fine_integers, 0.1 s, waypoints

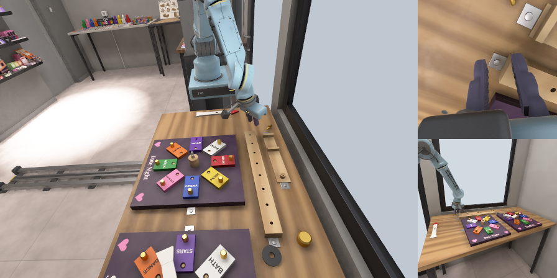R 527 164 40, -14 23 -96, 85 53 0, 24. Base. Camera 1169 35 471, -78 -6 -62, 1 99 -10
52705,16361,3968,-13987,-25362,-1979,2442,0,0,0

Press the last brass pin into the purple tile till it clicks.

51965,19266,3617,-12837,-26290,-1520,2443,6,66,-1
